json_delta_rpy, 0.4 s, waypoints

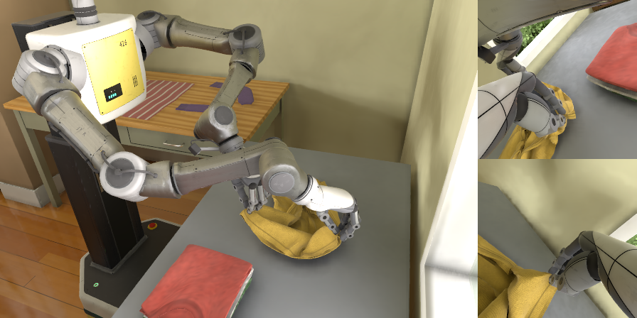R 870 -176 105, 15 8 -99, 86 47 17, 0, tips 18 46 133, 25 59 135, 6 58 134, -11 54 131. L 643 -176 106, 3 -1 -100, -93 36 -3, 0, tips 18 -47 132, 24 -61 135, 6 -60 134, -11 -57 132. Base. Camera 964 -834 700, -39 76 -53, 90 43 -5

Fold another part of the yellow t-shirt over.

{"right": {"position": {"x": -5.6, "y": 12.5, "z": 7.3}, "rotation": {"roll": 0.3, "pitch": -0.5, "yaw": -2.8}, "thumb": {"thumb_x": 1.0, "thumb_y": 10.4, "thumb_z": -3.6}, "index": {"index_x": -1.5, "index_y": -7.7, "index_z": -2.9}, "middle": {"middle_x": -0.4, "middle_y": -1.9, "middle_z": -1.5}, "ring": {"ring_x": 0.0, "ring_y": -0.1, "ring_z": 0.0}}, "left": {"position": {"x": -40.2, "y": 13.6, "z": 8.3}, "rotation": {"roll": -0.9, "pitch": -2.4, "yaw": -3.4}, "thumb": {"thumb_x": 0.0, "thumb_y": -8.0, "thumb_z": -3.2}, "index": {"index_x": -1.2, "index_y": 6.6, "index_z": -2.3}, "middle": {"middle_x": -0.1, "middle_y": 1.0, "middle_z": -0.9}, "ring": {"ring_x": 0.0, "ring_y": -0.4, "ring_z": 0.0}}}
